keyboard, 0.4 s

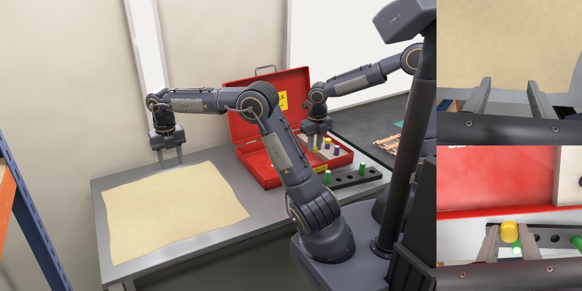R 321 687 1122, 0 100 0, 93 1 37, 26. L -203 602 947, 0 100 0, 93 0 36, 50. Base. Camera 826, -4 50 86, 100 8 0

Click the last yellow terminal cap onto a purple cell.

R> d73 w60 x26
